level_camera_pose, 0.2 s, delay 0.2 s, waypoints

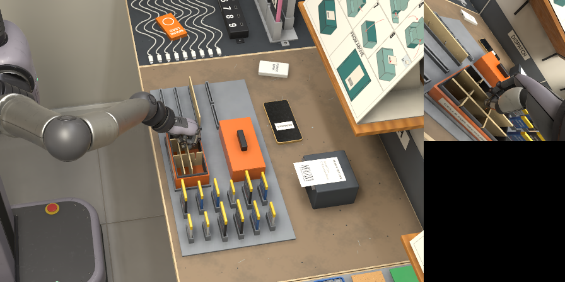R -24 1358 1162, 7 100 0, 98 -7 20, 0, tips 13 32 104, 20 44 105, 5 43 105, -8 34 48. Base. Camera 1433, 2 76 65, 100 -3 0
R494839541507600500598493520000t500500500i500500500m500500500r500500500 B500500500

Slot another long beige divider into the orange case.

R494841541506600501598494519000t501509496i499495498m499495497
